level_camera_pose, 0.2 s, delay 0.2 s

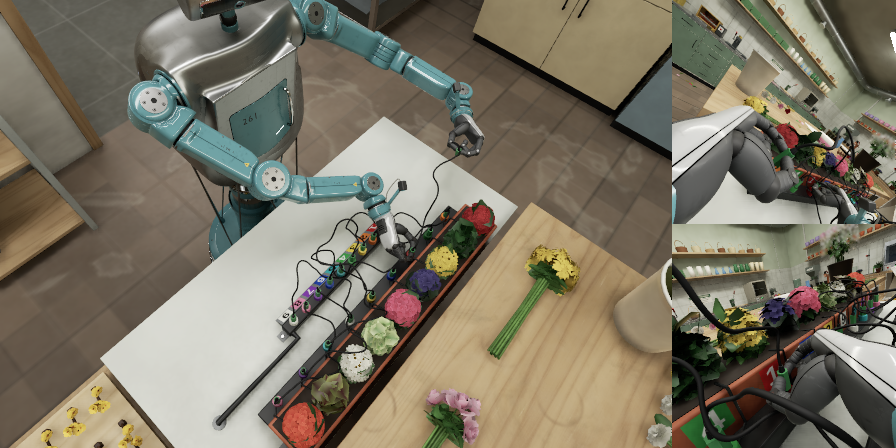R 269 1038 507, 78 54 -31, -29 -12 -95, 0, tips 22 36 105, 19 58 107, 7 45 63. L 390 919 764, -60 10 -79, -80 1 60, 1, tips 17 -35 107, 19 -57 109, 6 -45 63. Base. Camera 1945, 5 87 50, 100 -5 0
R567759377578554469471488405000t500500500i500500500m500500500 L598730441440510421420501560001t500500500i500500500m500500500 B500500500

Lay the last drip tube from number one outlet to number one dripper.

R567760377578555470471489405000t497504498i501495497m500499505 L598730441440510421420501560000t502482489i503517488
